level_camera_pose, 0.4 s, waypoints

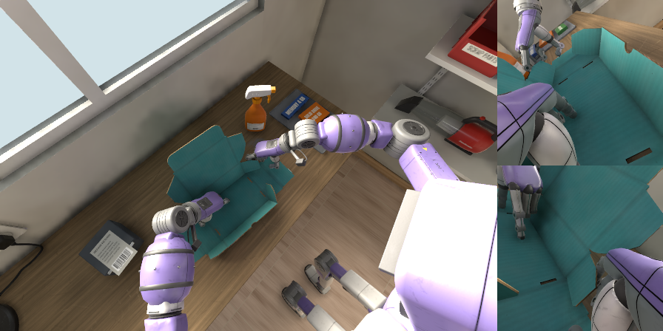R 60 753 329, -9 98 -15, -98 -6 19, 31, tips 16 15 107, 16 79 107, 6 43 74, -10 40 66. L -102 764 160, -1 100 1, -70 0 -71, 69, tips 15 10 122, 15 -104 124, 6 -44 74, -10 -40 66. Base. Camera 1577, 1 92 40, 100 -1 0
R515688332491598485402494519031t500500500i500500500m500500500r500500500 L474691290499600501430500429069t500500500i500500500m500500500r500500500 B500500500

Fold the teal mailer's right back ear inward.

R511687320500597474400500498030i500499500r500500499 L474694289499600499430498428054t504497501i501513504m500501499
